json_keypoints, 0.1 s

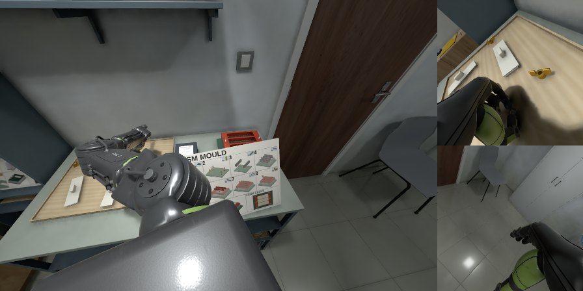R 329 -379 1211, 0 0 -100, 100 1 0, 96, tips 15 -12 123, 21 106 124, 4 106 125, -13 107 122, -28 104 102. L -157 761 804, 0 0 -100, 97 -26 -1, 3, tips 18 -33 107, 19 -58 108, 6 -43 65, -10 -41 58, -21 -40 52. Base. Head 66 43. Camera 52 76 1434, 30 67 -68, 91 -41 0
{"right": {"points": [328.4, -378.6, 1330.7, 271.0, -379.0, 1210.4, 386.9, -378.1, 1211.0], "thumb": [15.0, -12.1, 123.1], "index": [21.1, 105.7, 124.2], "middle": [4.0, 106.3, 125.3], "ring": [-12.5, 106.7, 121.6], "little": [-28.1, 104.4, 102.2]}, "left": {"points": [-156.5, 760.1, 924.3, -146.1, 757.7, 804.3, -167.9, 763.5, 804.4], "thumb": [17.9, -33.1, 106.5], "index": [18.7, -57.9, 108.1], "middle": [6.3, -43.4, 65.2], "ring": [-9.6, -40.8, 58.2], "little": [-21.5, -40.3, 52.4]}, "base": [0.0, 0.0, 0.000], "head": [1.150, 0.752]}

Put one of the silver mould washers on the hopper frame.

{"right": {"points": [328.5, -377.9, 1330.9, 270.9, -378.4, 1210.7, 386.9, -377.5, 1211.1], "thumb": [14.9, -12.0, 123.1]}, "left": {"points": [-156.4, 760.5, 928.6, -147.3, 758.2, 808.6, -166.6, 763.4, 808.7], "thumb": [17.6, -36.2, 104.5], "index": [18.7, -53.4, 106.1], "middle": [6.3, -44.4, 64.6], "ring": [-10.2, -41.3, 57.7], "little": [-21.1, -40.3, 52.3]}}
